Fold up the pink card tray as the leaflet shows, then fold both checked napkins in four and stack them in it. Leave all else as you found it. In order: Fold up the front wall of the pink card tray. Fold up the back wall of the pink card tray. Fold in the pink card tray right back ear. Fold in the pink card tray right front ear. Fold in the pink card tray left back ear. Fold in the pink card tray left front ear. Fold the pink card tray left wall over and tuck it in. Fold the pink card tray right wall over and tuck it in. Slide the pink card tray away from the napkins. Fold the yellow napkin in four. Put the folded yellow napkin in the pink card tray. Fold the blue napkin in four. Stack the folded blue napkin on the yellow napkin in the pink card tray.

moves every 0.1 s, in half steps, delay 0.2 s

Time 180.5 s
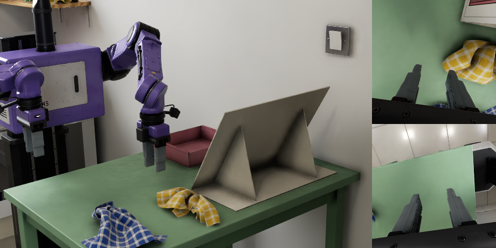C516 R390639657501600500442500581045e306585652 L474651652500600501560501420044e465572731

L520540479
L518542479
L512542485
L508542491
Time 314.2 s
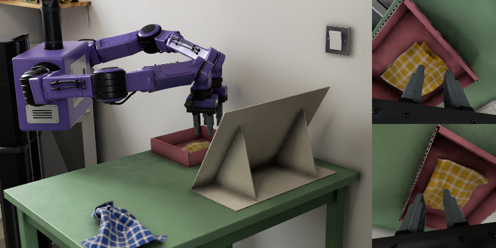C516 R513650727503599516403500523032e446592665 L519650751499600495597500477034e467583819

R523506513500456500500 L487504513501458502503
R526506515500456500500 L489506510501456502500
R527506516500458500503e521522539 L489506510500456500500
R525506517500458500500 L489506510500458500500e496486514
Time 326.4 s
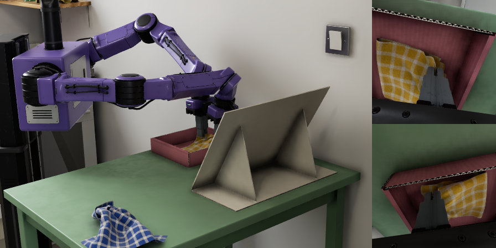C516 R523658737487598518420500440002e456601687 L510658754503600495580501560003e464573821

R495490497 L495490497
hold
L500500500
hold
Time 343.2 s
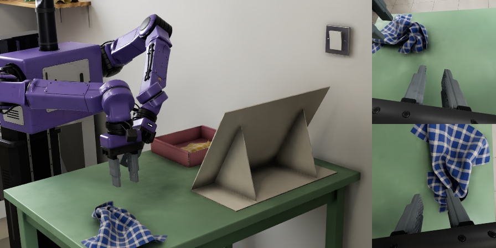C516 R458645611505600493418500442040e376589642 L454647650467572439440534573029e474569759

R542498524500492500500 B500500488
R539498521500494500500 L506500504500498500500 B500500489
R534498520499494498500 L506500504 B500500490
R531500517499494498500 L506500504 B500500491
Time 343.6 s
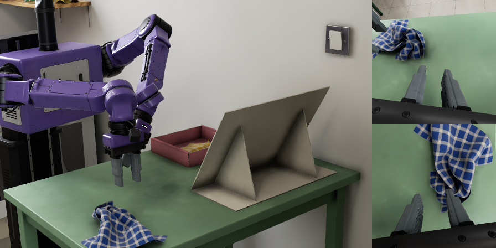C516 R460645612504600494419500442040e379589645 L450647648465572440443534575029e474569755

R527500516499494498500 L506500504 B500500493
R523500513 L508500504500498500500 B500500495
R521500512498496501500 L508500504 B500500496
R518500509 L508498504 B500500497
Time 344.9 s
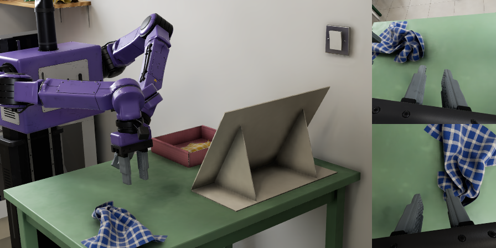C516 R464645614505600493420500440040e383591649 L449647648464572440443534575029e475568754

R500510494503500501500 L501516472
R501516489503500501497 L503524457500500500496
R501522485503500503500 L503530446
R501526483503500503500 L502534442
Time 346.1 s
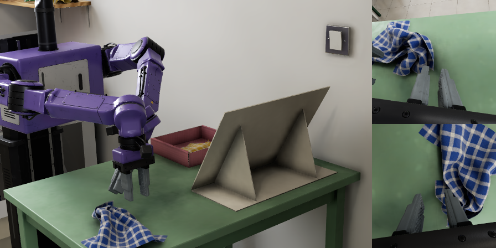C516 R464655609503600496420500440037e389597653 L448660631464572440444534575019e467586740

hold
L493512492
L486524484
L482532477
L484530476
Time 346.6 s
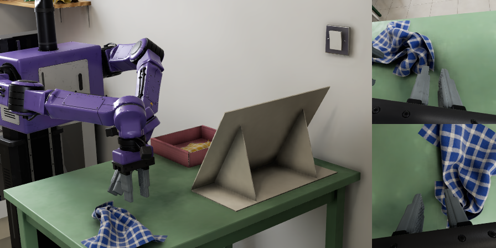C516 R464655609503600496420500440037e389597653 L447661630464572440444535575019e466588739

L484528478
L488522483
L492514490
L496506495
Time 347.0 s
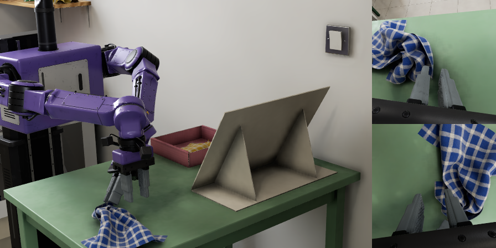C516 R464655609503600496420500440037e389597653 L444666626464572440444534575019e461594736

hold
L500500500
hold
L500500500500500500481
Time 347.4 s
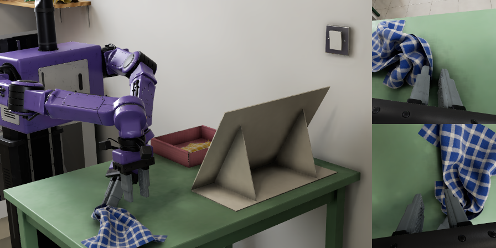C516 R464655609503600496420500440037e389597653 L443667625464572440444535575019e461595735

hold
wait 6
L501500502
L501498502
L502492506
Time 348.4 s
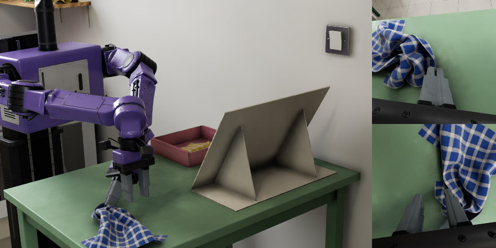C516 R464655609503600496420500440037e389597653 L443667625464572440444535575002e461595735

L503486509
L503480514
L499476517
L496476520
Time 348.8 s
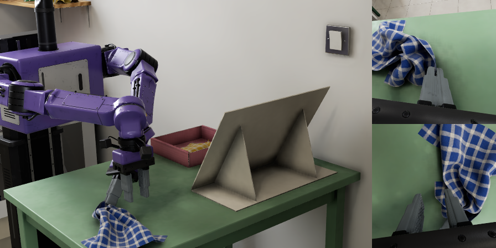C516 R464655609503600496420500440037e389597653 L444665626465572440444535575002e462592736

L496478520
L495484516
L497490511
hold
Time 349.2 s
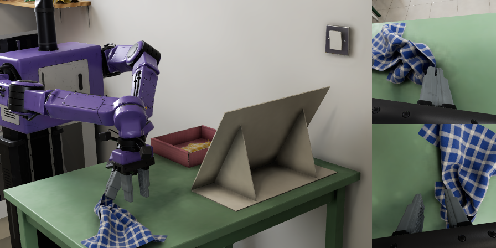C516 R464655609503600496420500440037e389597653 L443661630465572440444535575002e465587739

hold
hold
R500504500
R503512501
R504528505
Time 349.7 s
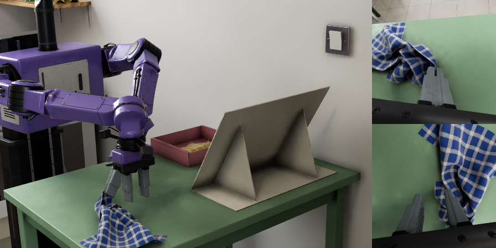C516 R464655609503600496420500440037e389597653 L443661630464572440444535575002e465586739

R506544506
R504548507
R503546503
R500538500 L500498500
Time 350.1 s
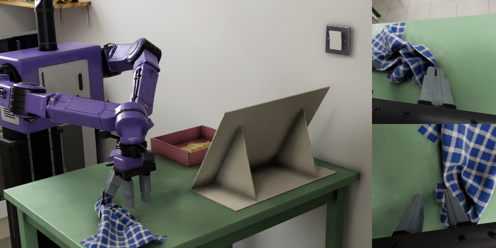C516 R465661610503600496420500440037e390600653 L443661630464572440444535575002e465586739

R497534497
R492524494
R489518491
R489514491
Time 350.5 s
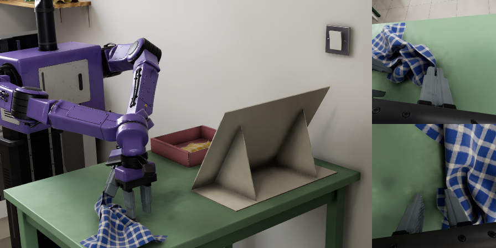C516 R465667610503600496420500440037e391603654 L443661630464572440444535575002e465586739

R489512493
R492508496
hold
R499502498
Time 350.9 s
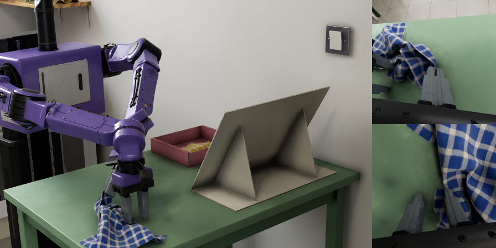C516 R463670608503600496420500440037e389603652 L443661630464572440444535575002e465586739

hold
hold
hold
R494500500
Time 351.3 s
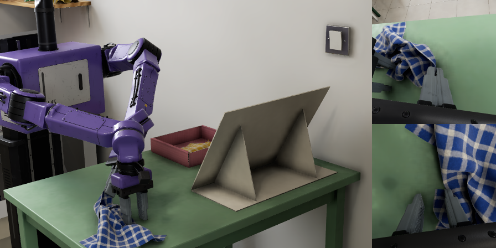C516 R463670608503600496420500440037e389604652 L443661630464572440444535575002e465586739

R492500501
R491500499
R494502500
hold
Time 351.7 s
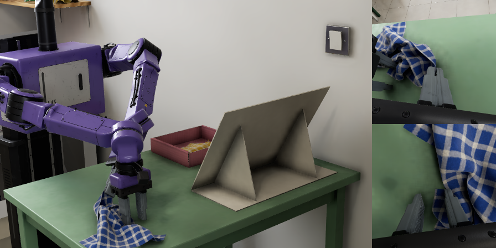C516 R462670608503600496420500440037e388603651 L443661630464572440444535575002e465586739

hold
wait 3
R501504502
R501504502500502500491
R500504500
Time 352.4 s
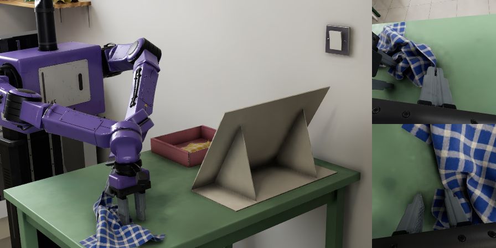C516 R461670608503600496420500440037e387603651 L443661630464572440444535575002e465586739

hold
R500504500
R500504500500500500493
hold
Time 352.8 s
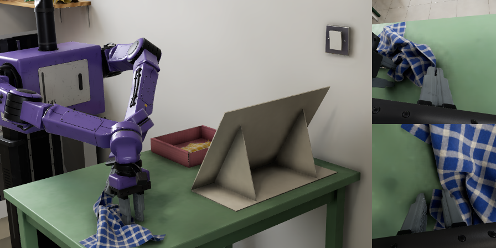C516 R461671608503600495420500440022e387603651 L443661630464572440444535575002e465586739

R502504499502498499490
R502506499502500499490
hold
R501506502500500500500
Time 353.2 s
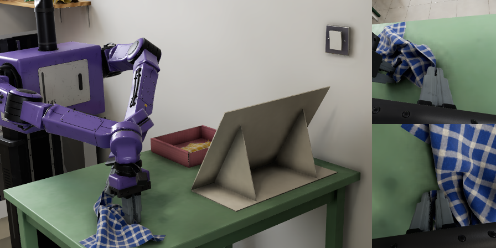C516 R461671608503600496420500440012e388603651 L443661630464572440444535575002e465586739

R500506500500500500494
R500506500500500500494
hold
hold
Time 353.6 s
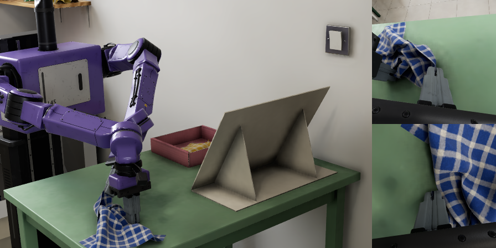C516 R461671608503600496420500440003e388603651 L443661630464572440444535575002e465586739

hold
R502508499
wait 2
R502506499
hold
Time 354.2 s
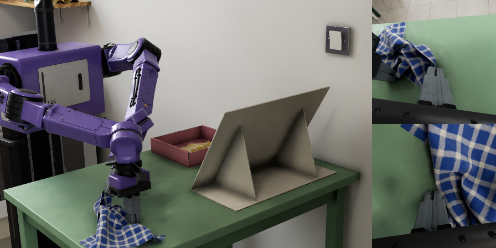C516 R461671608503600496420500440003e388604651 L443661630464572440444535575002e465586739

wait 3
R500508500
hold
hold
R502506499
hold
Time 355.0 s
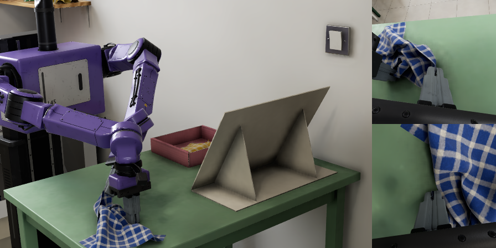C516 R461671608503600496420500440003e388603651 L443661630464572440444535575002e465586739

hold
R501508502
hold
hold
hold
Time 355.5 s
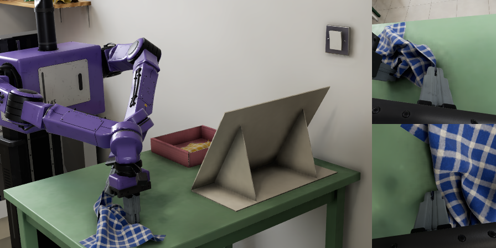C516 R461671608503600496420500440003e388603651 L443661630464572440444535575002e465586739

R502506499
hold
hold
R500508500
hold
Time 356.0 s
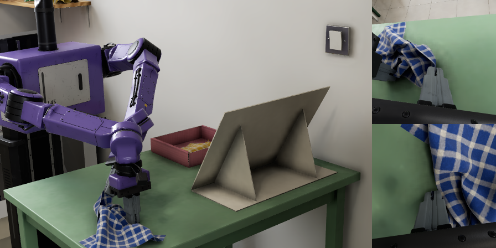C516 R461671608503600496420500440003e388603651 L443661630464572440444535575002e465586739

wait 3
R502506499
hold
hold
R501508502
hold
hold
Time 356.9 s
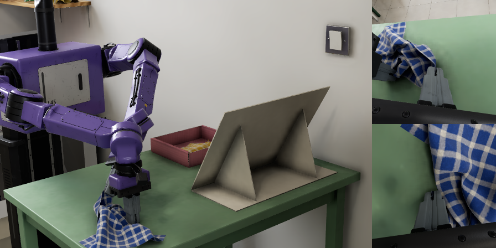C516 R461671608503600496420500440003e388603651 L443661630464572440444535575002e465586739

hold
R500506500
hold
hold
R500508500
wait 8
R502506499
hold
hold
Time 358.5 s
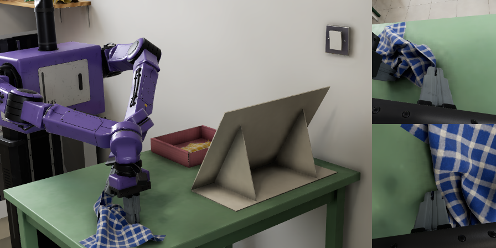C516 R461671608503600496420500440003e388603651 L443661630464572440444535575002e465586739

hold
R501504502 L500500500
R503500503 L501498502
R506492506 L503492508
R508480510499498498500 L502484512
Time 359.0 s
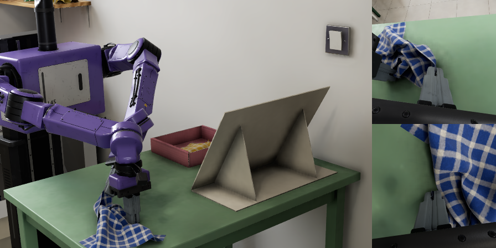C516 R461671608503600496420500440003e388603651 L443661630464572440444535575002e465585739

R508468512499498498495 L502478518501504496500
R506462511 L499474522501508491500
R503458509 L499466523500516481500
R501454510 L498462526499524473500
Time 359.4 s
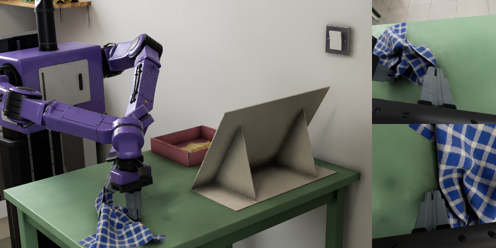C516 R463666610504600496420500439002e387601651 L443657633465573441446536576002e466581741

R501450510 L499458528499528466500
R501448510 L497456530501530464500
R501448510 L497454530501530464500
R501450510 L499454530501530464500
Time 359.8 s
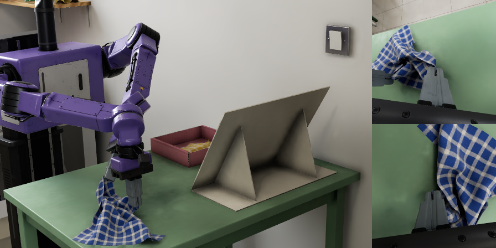C516 R463658612504600496420500439002e386596650 L443650638470578445466545583002e463571744

R501450510 L499456528501530466500e481454519
R499450511 L499456528501530466500e482456521
R499446511500502500500 L499454528501530466500
R499444511500504500500 L499448530499530465500
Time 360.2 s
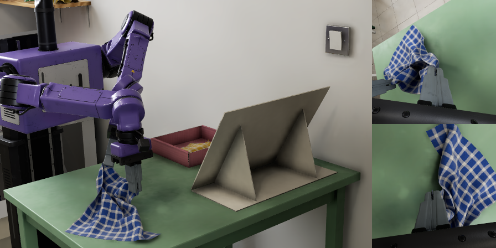C516 R463649613504600496420500440002e385591650 L443642643478584450491549587002e459562747

R497436511500506500500e494476502 L500442532499530465500
R494430513500510500500 L500436532501530464500
R492424513500512500500 L502434531501530464500
R492422513502514499500 L500432532501528466500
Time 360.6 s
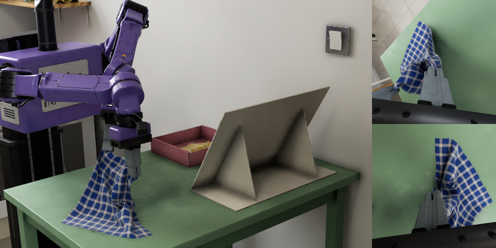C516 R463638615504600495418500442002e383587650 L443632648488587453518549585002e455553752

R492420513502514499500 L501430534501530464500
R492418513501514502500 L501428534501530464500
R492418513501514502500 L501428534501530464500
R492420513500514500500 L500428532499530466500e483466544
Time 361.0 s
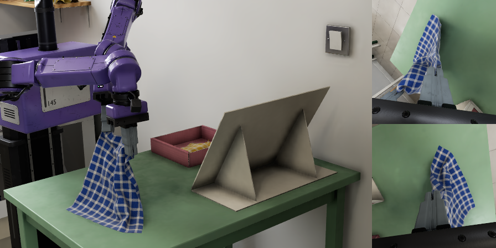C516 R461624617504600496414501450002e382580651 L443620654499589454544542580002e450545759

R492422513500514500500 L500430532499528466500e485470543
R492422513500514500500 L500430532499528466500e487472542
R494422513500514500500 L500430532501528464500
R494426513500514500500 L501432529501528466500
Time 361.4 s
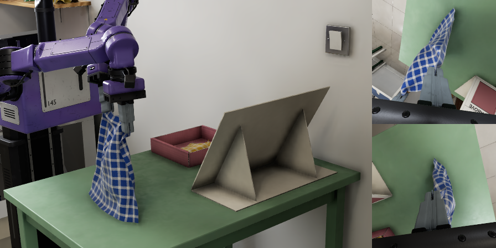C516 R460610620503600495410501457002e383573655 L443608659510588453565531570002e446539767

R495444510501510502500 L499450523500522475500
R496464506501506502500 L500468513501514485500
R499484503 L500486506
R499494498500502500500 L500496500501502497500
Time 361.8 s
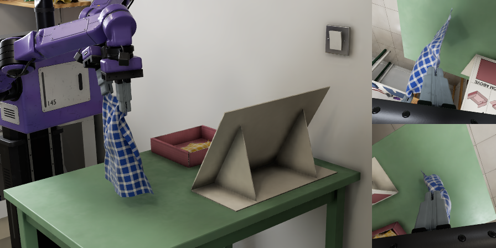C516 R459599622502600495407501463002e386569659 L443598664517585451578518560002e444536773

hold
R500500500 L500500500
hold
hold
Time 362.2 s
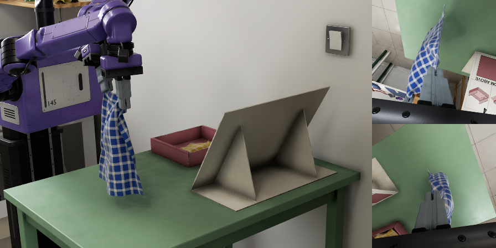C516 R459598621502600495407501464002e386569659 L443597664518585451579517559002e444535773

hold
hold
hold
hold
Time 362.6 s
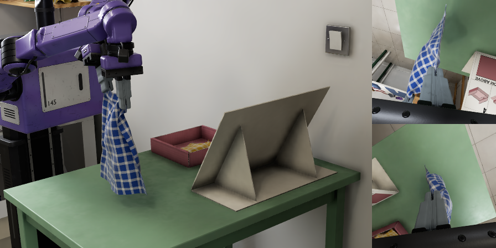C516 R459598622502600495407501464002e386569659 L443597664518585451579517559002e444535773

hold
hold
hold
hold
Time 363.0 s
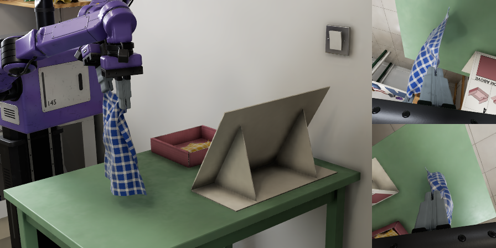C516 R459598622502600495407501464002e386569659 L443597664518585451579517559002e444535773

hold
hold
hold
hold
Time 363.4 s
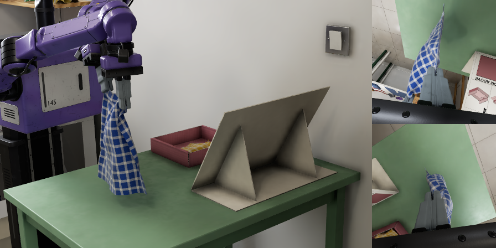C516 R459598622502600495407501464002e386569659 L443597664518585451579517559002e444535773

hold
hold
hold
hold
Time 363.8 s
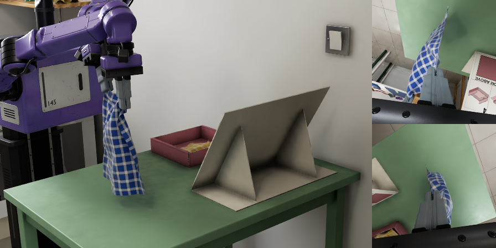C516 R459598622502600495407501464002e386569659 L443597664518585451579517559002e444535773

hold
hold
hold
hold
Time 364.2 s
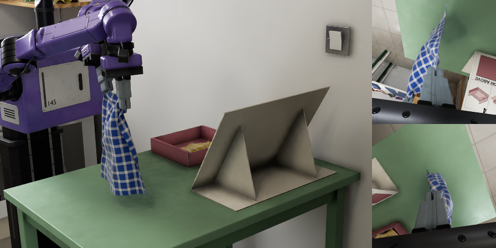C516 R459598622502600495407501464002e386569659 L443597664518585451579517559002e444535773

hold
hold
hold
hold
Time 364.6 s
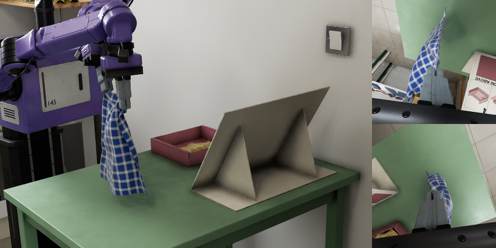C516 R459598622502600495407501464002e386569659 L443597664518585451579517559002e444535773

hold
hold
hold
hold
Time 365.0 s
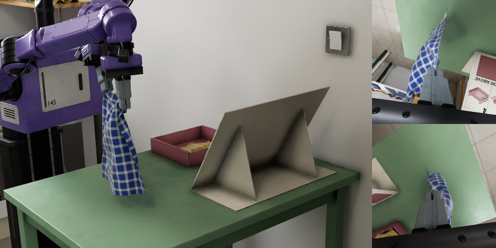C516 R459598622502600495407501464002e386569659 L443597664518585451579517559002e444535773

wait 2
R497500503500504500500 L501500504499504498500
R491500505500508500500 L503500508499510498500
R480500511500516500500 L505500515499522498500
R470500518502526499500e453488473 L508500523501532496500
R463500523504532501500 L511500528503540495500
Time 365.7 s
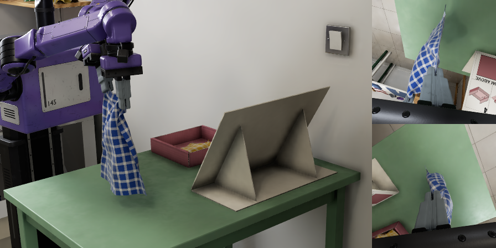C516 R458598622502600495406501467002e383568658 L444597665517585450581517556002e446535775

R460498524504536501500 L512500530503544495500
R460500524505536503500 L512500530503544495500
R458500525504536501500 L513502532502544493500
R460500526504536501500 L513502532502544493500e570528527
